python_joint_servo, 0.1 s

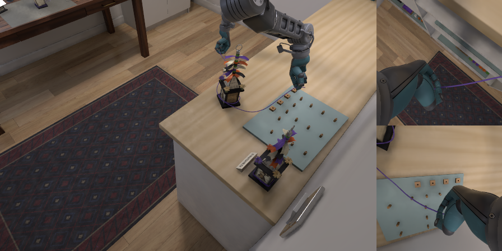R joints 38 24 -97 85 12 -61 -46, 418 -100 940, 73 -43 -53, -27 53 -80, 0, tips 18 39 106, 20 49 107, 7 45 63, -11 43 56. L joints -6 12 -118 54 -28 -42 -147, -136 38 768, -10 -71 -70, -23 -66 71, 0, tips 17 -39 105, 20 -48 107, 7 -45 63, -10 -43 56. Torso joints 686. Base. Camera 608 -936 1612, -44 44 -79, 70 72 1
right.servo_j([0.660, 0.414, -1.692, 1.476, 0.203, -1.073, -0.805])
right.gripper.move(0.000)
right.move_thumb(0.018, 0.039, 0.106)
right.move_index(0.020, 0.049, 0.107)
right.move_middle(0.007, 0.045, 0.063)
right.move_ring(-0.011, 0.043, 0.056)
left.servo_j([-0.096, 0.217, -2.053, 0.945, -0.482, -0.726, -2.563])
left.gripper.move(0.000)
left.move_thumb(0.017, -0.039, 0.105)
left.move_index(0.020, -0.048, 0.107)
left.move_middle(0.007, -0.045, 0.063)
left.move_ring(-0.010, -0.043, 0.056)
torso.move(0.686)
base.move(0.000, 0.000, 0.000)

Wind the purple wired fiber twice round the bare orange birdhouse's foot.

right.servo_j([0.639, 0.392, -1.703, 1.479, 0.217, -1.025, -0.829])
right.move_thumb(0.019, 0.047, 0.102)
right.move_index(0.022, 0.041, 0.101)
left.servo_j([-0.078, 0.228, -2.056, 0.970, -0.431, -0.695, -2.603])
left.move_thumb(0.018, -0.047, 0.101)
left.move_index(0.021, -0.041, 0.102)
